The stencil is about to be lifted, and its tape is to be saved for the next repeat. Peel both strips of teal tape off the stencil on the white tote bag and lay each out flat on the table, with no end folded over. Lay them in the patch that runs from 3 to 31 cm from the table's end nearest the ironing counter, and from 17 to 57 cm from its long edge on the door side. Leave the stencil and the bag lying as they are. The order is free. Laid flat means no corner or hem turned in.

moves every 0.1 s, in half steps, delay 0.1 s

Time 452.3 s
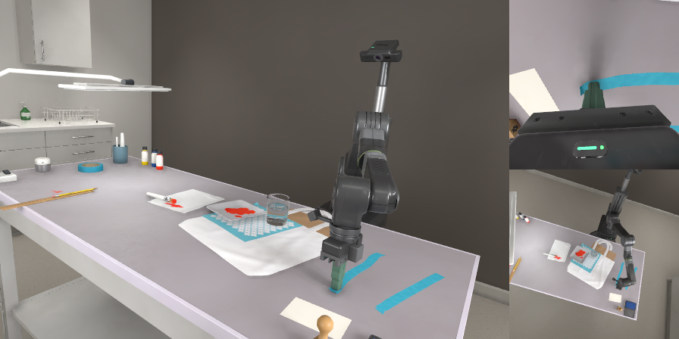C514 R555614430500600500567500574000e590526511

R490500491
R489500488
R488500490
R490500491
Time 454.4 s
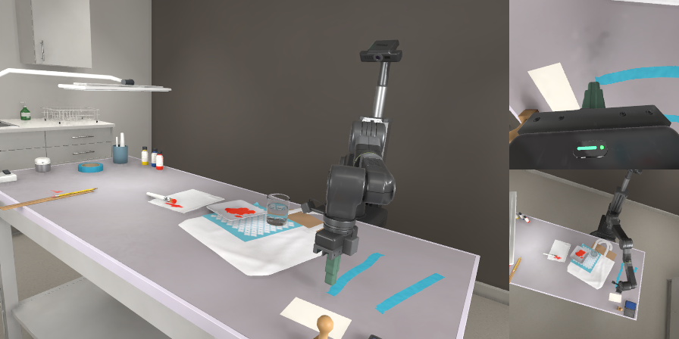C514 R551604425499600500567501574000e588526511

R522440572
R524440574
R524440574
R522442572
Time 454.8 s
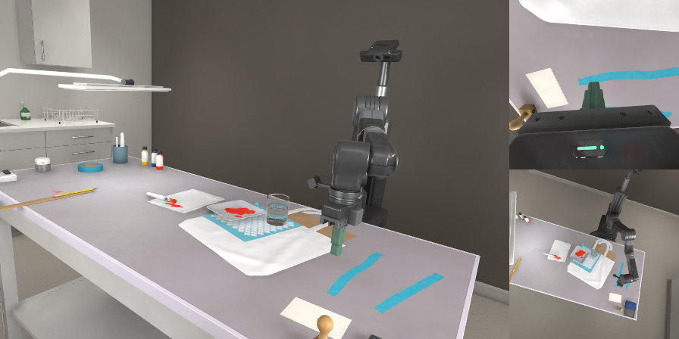C514 R556592440499600499567501574000e592507525

R521448563
R517460549
R510478528
R503492511
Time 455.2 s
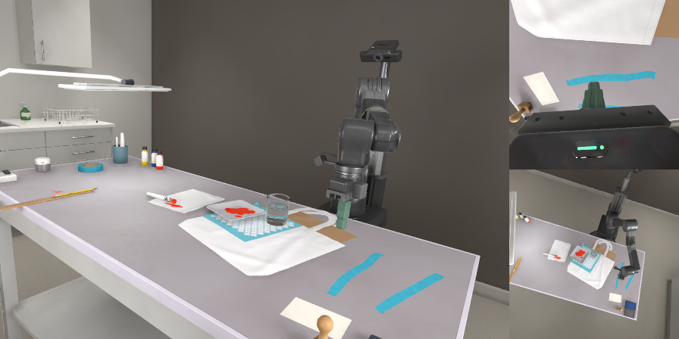C514 R560582452499600499567501574000e595498535

hold
hold
R491504522506502506540
R483512543513504512540
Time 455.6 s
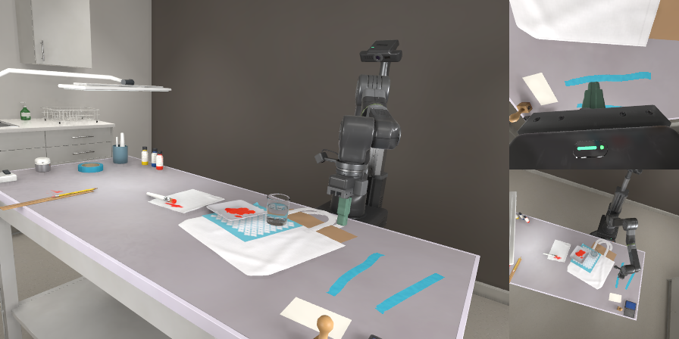C514 R560582452499600500567500574000e595497535

R475520561519504520540
R470524572523506526540
R467522580525506528540
R464518583525504528540
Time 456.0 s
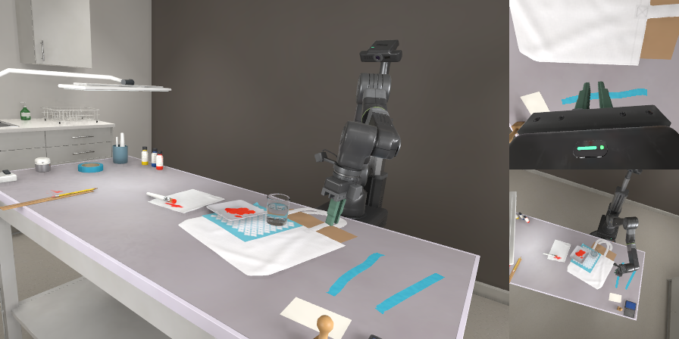C514 R556586463486598513570500572025e596496536

R464512583524502530540
R465508581524500530540
R467504580524498532526
R468498578522498532500
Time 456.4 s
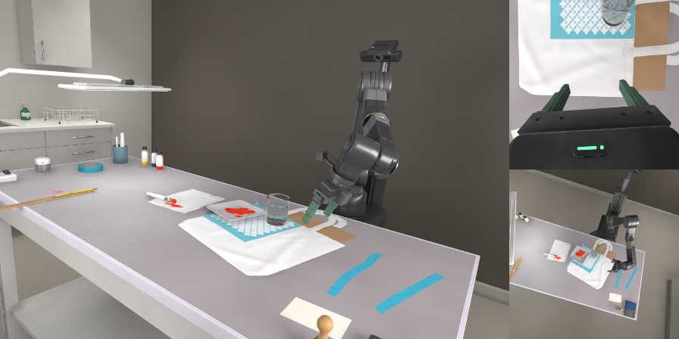C514 R548589483464587533571502571110e598494539

R471494575522494532500
R472490571522492532500
R474488565519490533500
R477484562517488532500
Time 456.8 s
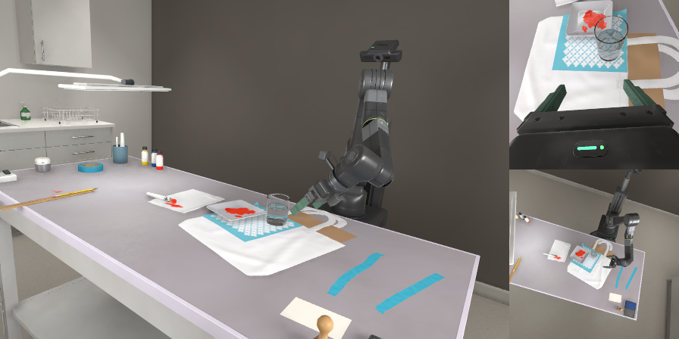C514 R542588498444570544566506575110e599491542

R480482559518486531500
R483482555518484531500
R487482550516480530500
R490480545515478527500
